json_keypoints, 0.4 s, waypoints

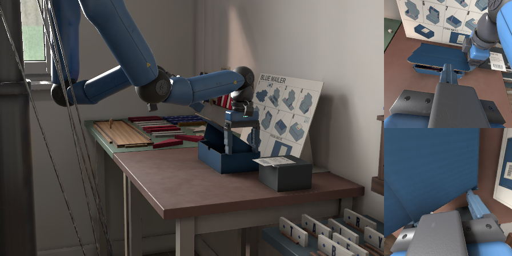R 566 -80 78, 0 -4 -100, 100 0 0, 80. L 453 15 204, 81 -1 -58, -1 -100 0, 0. Base. Camera -82 -1502 427, 32 93 -18, 95 -32 0
{"right": {"points": [565.7, -75.8, 197.9, 516.0, -80.2, 77.9, 615.6, -80.1, 78.0]}, "left": {"points": [356.0, 15.5, 274.6, 453.3, 4.6, 204.5, 453.5, 24.6, 204.5]}, "base": [0.0, 0.0, 0.000]}

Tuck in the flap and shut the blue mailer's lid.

{"right": {"points": [565.4, -75.9, 183.7, 515.5, -81.5, 63.8, 615.2, -82.1, 63.8]}, "left": {"points": [360.8, 16.7, 273.1, 458.1, 5.8, 203.1, 458.2, 25.8, 203.1]}, "base": [-0.1, 0.0, 0.000]}
